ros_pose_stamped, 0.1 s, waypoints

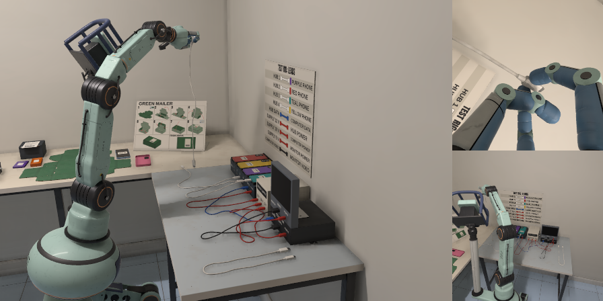R 434 343 628, 71 67 -21, 16 14 98, 20, tips 0 28 101, 13 4 133, -12 1 132. Base. Camera 133 -1500 710, 22 93 -30, 97 -24 -2
pose: {position: {x: 0.4345, y: 0.3435, z: 0.6279}, orientation: {x: 0.311, y: 0.713, z: 0.577, w: 0.249}}
gripper: {position: 0.0202}
thumb: {thumb_x: 0.0000, thumb_y: 0.0282, thumb_z: 0.1015}
index: {index_x: 0.0132, index_y: 0.0037, index_z: 0.1328}
middle: {middle_x: -0.0123, middle_y: 0.0014, middle_z: 0.1319}
base: {forward: 0.0000, left: 0.0000, turn_left: 0.000}

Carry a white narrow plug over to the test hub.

pose: {position: {x: 0.4525, y: 0.3429, z: 0.5913}, orientation: {x: 0.312, y: 0.712, z: 0.577, w: 0.251}}
gripper: {position: 0.0052}
thumb: {thumb_x: 0.0000, thumb_y: 0.0281, thumb_z: 0.1005}
index: {index_x: 0.0012, index_y: 0.0004, index_z: 0.1246}
middle: {middle_x: -0.0002, middle_y: 0.0022, middle_z: 0.1255}
base: {forward: -0.0003, left: 0.0004, turn_left: 0.000}
